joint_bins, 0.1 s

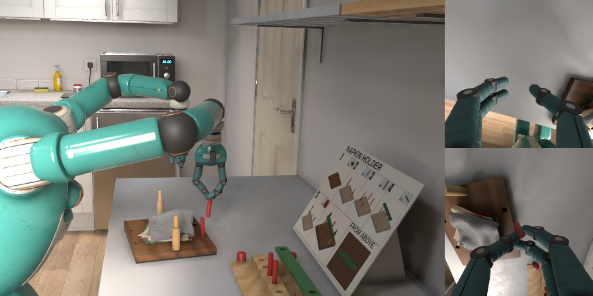R joints 128 42 -81 86 103 -90 72, 529 -8 123, 1 0 -100, 100 -1 1, 0, tips 0 -6 144, 12 12 148, -12 -3 142. L joints 129 90 -88 112 -72 89 -26, 471 290 144, -1 0 -100, 26 -97 -1, 34, tips 0 26 146, 12 -25 147, -12 -25 146. Torso joints 355. Base. Camera 295 -1336 559, 19 96 -22, 98 -19 3

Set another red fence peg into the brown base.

128 125 128 131 128 129 134 0 128 128 128 128 128 128 128 128 128 128 128 128 128 128 128 128 69 128 128 128 128 128 128 128 128 128 128 128 128 128
